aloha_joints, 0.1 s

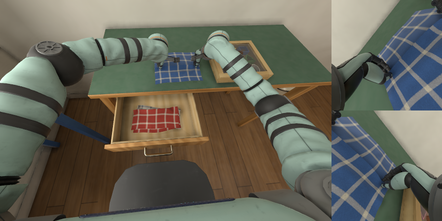R joints 59 41 -30 83 62 -90 62, 665 -223 813, -1 0 -100, 100 0 -1, 0, tips 12 39 104, 17 51 105, 4 48 105. L joints 102 21 -92 62 79 -68 95, 664 -28 811, 0 0 -100, -100 1 0, 0, tips 14 -37 101, 17 -49 104, 3 -48 104. Torso joints 163. Base. Head -5 50. Camera 184 -8 1255, 45 -6 -89, -9 -100 2
[1.773, 0.369, -1.612, 1.074, 1.387, -1.194, 1.653, 0.00, 0.014, -0.037, 0.101, 0.017, -0.049, 0.104, 0.003, -0.048, 0.104, 1.037, 0.717, -0.524, 1.451, 1.081, -1.567, 1.081, 0.00, 0.012, 0.039, 0.104, 0.017, 0.051, 0.105, 0.004, 0.048, 0.105, 0.163, 0.000, 0.000, 0.000, -0.088, 0.872]

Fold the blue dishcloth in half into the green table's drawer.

[1.770, 0.366, -1.610, 1.065, 1.393, -1.193, 1.645, 0.00, 0.015, -0.044, 0.098, 0.017, -0.044, 0.102, 0.003, -0.042, 0.102, 1.040, 0.715, -0.525, 1.443, 1.081, -1.564, 1.076, 0.00, 0.015, 0.057, 0.097, 0.017, 0.038, 0.101, 0.003, 0.043, 0.102, 0.162, 0.000, 0.000, 0.000, -0.088, 0.871]
